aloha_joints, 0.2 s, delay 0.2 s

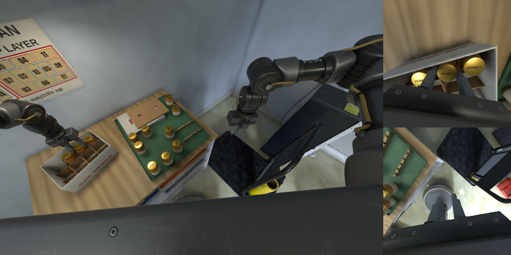R joints 98 37 -107 122 -76 -1 -6, 441 -239 221, 0 0 -100, 0 -100 0, 22. L joints 87 59 -122 68 -57 11 -54, 492 594 93, 0 0 -100, 40 -92 0, 45. Torso joints 822. Base. Head -5 55. Camera 123 -5 727, 57 -5 -82, -8 -100 0
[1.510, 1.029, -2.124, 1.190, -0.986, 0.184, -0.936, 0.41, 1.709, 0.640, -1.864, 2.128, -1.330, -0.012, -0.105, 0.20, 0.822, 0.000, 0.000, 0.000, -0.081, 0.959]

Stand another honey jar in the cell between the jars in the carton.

[1.508, 1.028, -2.124, 1.186, -0.985, 0.185, -0.937, 0.54, 1.710, 0.640, -1.864, 2.128, -1.331, -0.012, -0.105, 0.20, 0.822, 0.000, 0.000, 0.000, -0.081, 0.959]
